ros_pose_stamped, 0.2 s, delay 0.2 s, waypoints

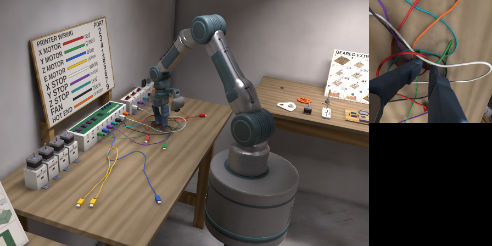R 475 -257 867, -15 6 -99, -91 37 17, 20. Base. Camera -115 1342 1701, 26 -86 -43, -94 -33 7
pose: {position: {x: 0.4748, y: -0.2569, z: 0.8675}, orientation: {x: 0.556, y: -0.827, z: -0.068, w: 0.048}}
gripper: {position: 0.0202}
base: {forward: 0.0000, left: 0.0000, turn_left: 0.000}

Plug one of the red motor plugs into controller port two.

pose: {position: {x: 0.4781, y: -0.2588, z: 0.8658}, orientation: {x: 0.557, y: -0.827, z: -0.067, w: 0.048}}
